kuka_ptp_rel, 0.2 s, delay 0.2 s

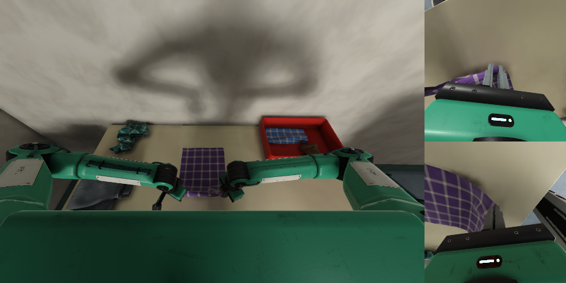R joints 52 34 -97 126 -130 80 157, 314 -66 139, -5 11 -99, -89 -46 -1, 2. L joints 58 45 -106 130 50 -78 -116, 306 166 132, -5 2 -100, 49 87 -1, 10. Torso joints 836. Base. Head 0 54. Camera 128 0 816, 58 0 -82, 0 -100 0

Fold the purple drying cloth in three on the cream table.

R: PTP_REL {A1 0.49, A2 -0.03, A3 -0.35, A4 -1.60, A5 0.18, A6 -1.27, A7 -0.07}
R: GRIP(0.2)
L: PTP_REL {A1 0.41, A2 -0.46, A3 -0.15, A4 -1.70, A5 0.56, A6 0.99, A7 -2.72}
L: GRIP(5.6)
